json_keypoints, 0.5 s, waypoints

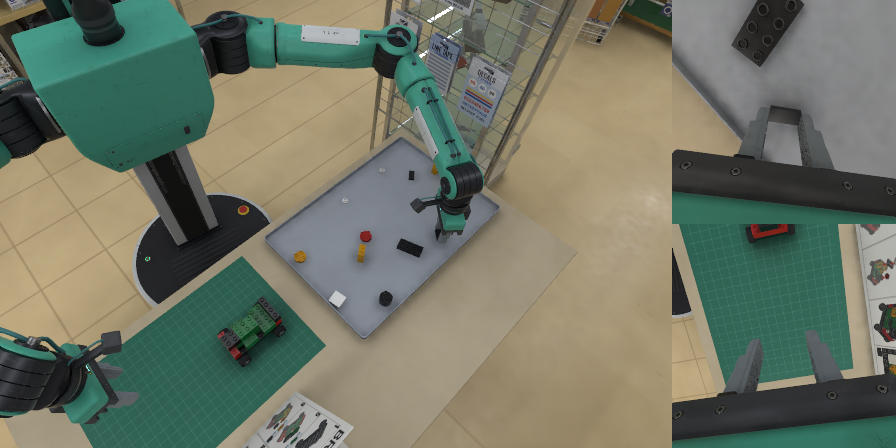R 644 -261 214, -3 25 -97, 99 14 1, 46. L 652 502 31, 1 0 -100, -84 54 -1, 31. Base. Camera 977 -63 963, -45 32 -84, 56 83 1
{"right": {"points": [647.0, -291.5, 329.8, 611.0, -265.7, 213.5, 676.1, -256.1, 214.1]}, "left": {"points": [651.2, 502.5, 151.4, 630.3, 515.6, 31.2, 673.4, 488.2, 31.6]}, "base": [0.0, 0.0, 0.000]}

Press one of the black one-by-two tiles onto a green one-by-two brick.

{"right": {"points": [647.0, -292.0, 329.9, 611.0, -264.8, 214.0, 676.1, -255.3, 214.6]}, "left": {"points": [648.4, 393.9, 213.9, 640.5, 400.5, 93.9, 655.5, 386.9, 93.9]}}
